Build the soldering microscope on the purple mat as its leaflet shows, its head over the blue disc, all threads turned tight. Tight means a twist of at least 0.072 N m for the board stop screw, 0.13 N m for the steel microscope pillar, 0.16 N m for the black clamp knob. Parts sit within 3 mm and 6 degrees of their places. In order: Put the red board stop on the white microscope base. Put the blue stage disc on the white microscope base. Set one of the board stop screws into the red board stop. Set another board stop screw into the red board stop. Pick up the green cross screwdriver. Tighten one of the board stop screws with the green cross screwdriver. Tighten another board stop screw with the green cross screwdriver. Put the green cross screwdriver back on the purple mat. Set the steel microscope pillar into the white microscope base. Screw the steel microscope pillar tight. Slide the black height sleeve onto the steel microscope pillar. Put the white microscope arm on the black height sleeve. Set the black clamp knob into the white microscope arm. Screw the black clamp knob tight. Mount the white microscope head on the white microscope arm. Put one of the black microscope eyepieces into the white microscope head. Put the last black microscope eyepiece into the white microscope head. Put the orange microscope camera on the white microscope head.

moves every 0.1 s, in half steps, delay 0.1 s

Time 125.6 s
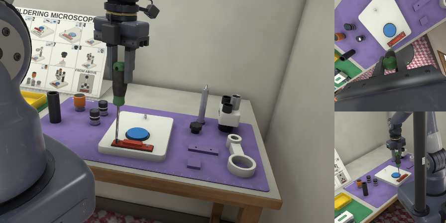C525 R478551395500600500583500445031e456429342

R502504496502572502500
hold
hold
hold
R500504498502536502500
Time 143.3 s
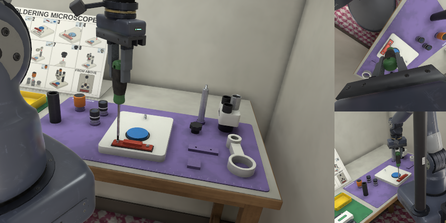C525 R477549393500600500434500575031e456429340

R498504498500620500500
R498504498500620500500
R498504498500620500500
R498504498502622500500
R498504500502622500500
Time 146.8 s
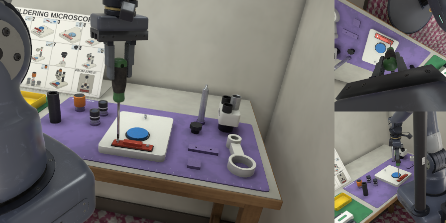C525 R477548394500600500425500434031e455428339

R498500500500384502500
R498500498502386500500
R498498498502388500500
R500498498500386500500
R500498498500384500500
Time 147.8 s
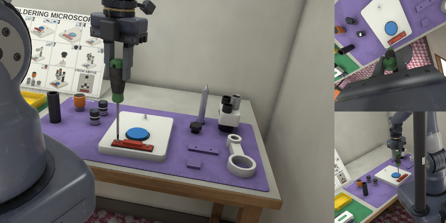C525 R476549393499600500596501473031e455428339

R500498496500386500500
R500500496500386500500
R502500498500388498500
R502500498500386500500
R502498498500386500500
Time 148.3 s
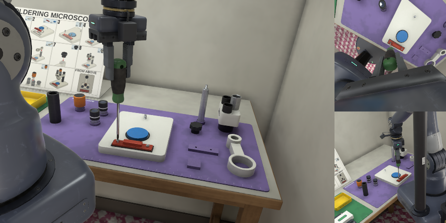C525 R476549393500600500570500571031e455428339

R502498498502392500500
R502504498502434500500
R502508498500478500500
R500508498
R500506500500508500500
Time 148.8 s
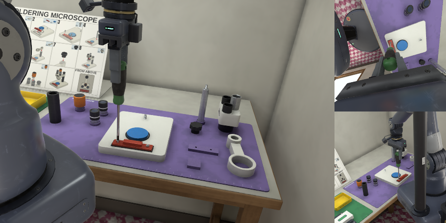C525 R477550393500600500515500599031e455428339

R500504500500548500500
R500504500500590500500
R498504500500610500500
R498504500500616500500
R500504500502618500500
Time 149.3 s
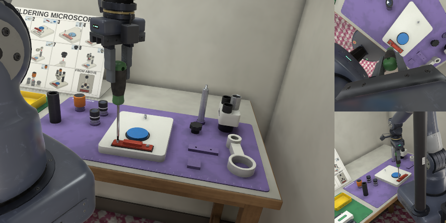C525 R476550393500600500573500569031e455429340

R500504500502616500500
R500504500500614500500
R500504502500614500500
R500504502500618500500
R500504500502616500500
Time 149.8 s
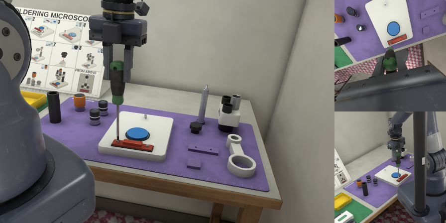C525 R476550393500600500595500470031e455429340

R502504500502618500500
R502504500502616500500
R502504502500616500500
R502504500500616500500
R502504500500614500500
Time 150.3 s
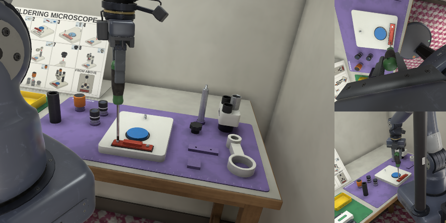C525 R476550394500600500518500402031e456429341

R502504498502616500500
R502504498502618500500
R502504498500618500500
R502504498500616500500
R502504498500616500500
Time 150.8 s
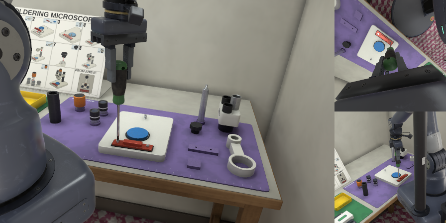C525 R477550394499600500422500437031e456429340

R502504498500616500500
R502504498500610500500
R500504498500568500500
R500504498500526500500
hold
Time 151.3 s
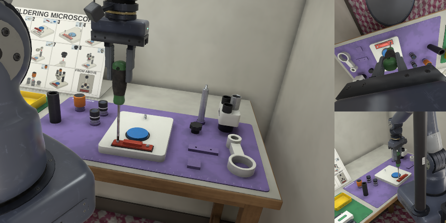C525 R477550393499600500401499514031e456429340

hold
R500496498
R500490498500494500500
R500490500500454500500
R500496500502410500500
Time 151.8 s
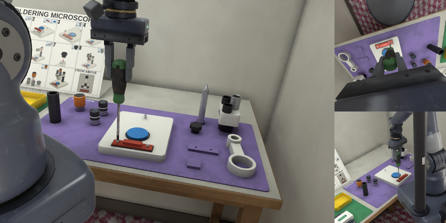C525 R477549393499600500400499509031e455429340

R500498502502390500500
R500498500500388500500
R500498500500386500500
R500500500500388500500
R500500500500386500500
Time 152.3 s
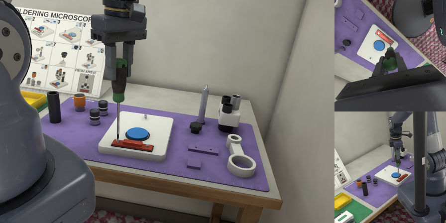C525 R477549394499600500441500419031e455428339

R498500500500388500500
R498498498500384500500
R498498498500384500500
R498498498500386500500
R500500498500388500500
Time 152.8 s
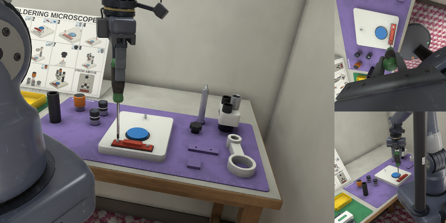C525 R476549394499600500543501410031e455428339

R500500496500388500500
R500500496500386500500
R500498496500386500500
R500498498500386500500
R500500498500386500500
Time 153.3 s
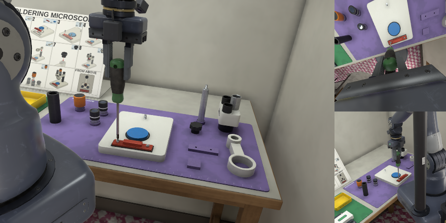C525 R476549393499600500600501494031e455428339

R502500498500386500500
R502498496500384500500
R502498496500386500500
R502500498500388500500
R502500498500392500500
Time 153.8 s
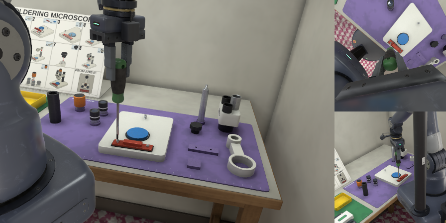C525 R476549393499600500553501585031e455428339

R502504500502434500500
R502506498502476500500
R502508498
R500506500500508500500
R498504500500548500500
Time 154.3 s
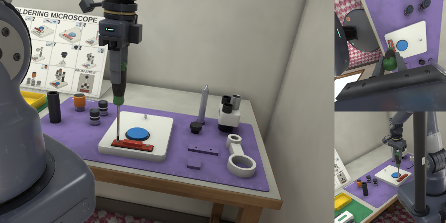C525 R477550393499600500516500599031e456429340

R498504500500590500500
R498504500500610500500
R500504500500616500500
R500504500500614500500
R500504500500614500500
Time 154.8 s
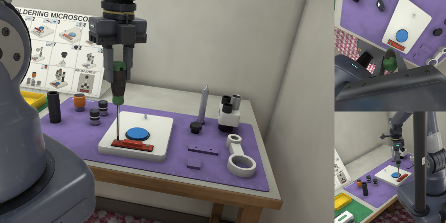C525 R476550393500600500586500551031e455429340

R500504500500614500500
R500504500502614500500
R500504500502616500500
R500504502500618500500
R500504502500616500500
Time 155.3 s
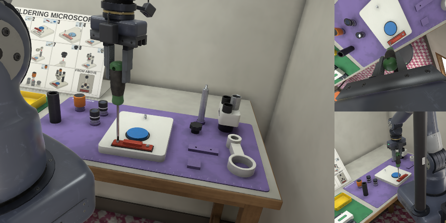C525 R476550393500600500586500449031e455429340

R502504500502614500500
R502504500502614500500
R502504500500614500500
R502504500500616500500
R502504500502616500500
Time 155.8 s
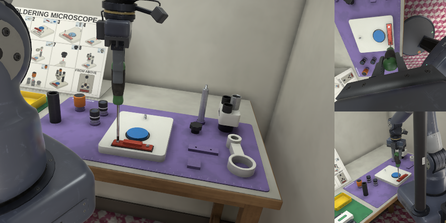C525 R477550394500600500497500400031e456429341

R502504498502616500500
R502504498500616500500
R502504498500616500500
R502504498500618500500
R502504498500614500500
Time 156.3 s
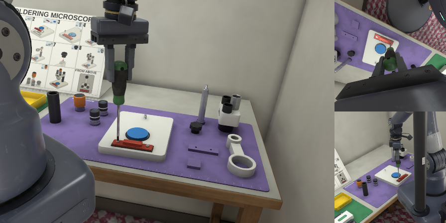C525 R477550393499600500411499455031e456429341

R502504498500608500500
R500504498500568500500
R500504498
R500504498500506500500
hold
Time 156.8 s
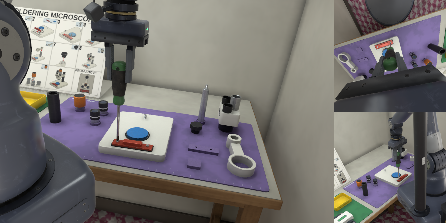C525 R477550393499600500401499514031e456429341

hold
R500496498
R500490498500492500500
R500490500500454500500
R500496502500412500500
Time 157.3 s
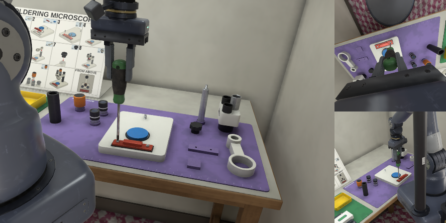C525 R477549393499600500400499508031e456429340

R500498502502390500500
R500498500502384500500
R500498500500386500500
R500500500500386500500
R498500500500386500500
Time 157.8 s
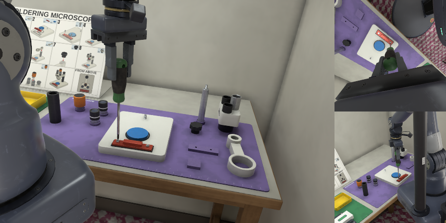C525 R477549394499600500441500419031e455429339

R498498498500386500500
R498498498500386500500
R498500498500386500500
R500500498500386500500
R500498498500384500500
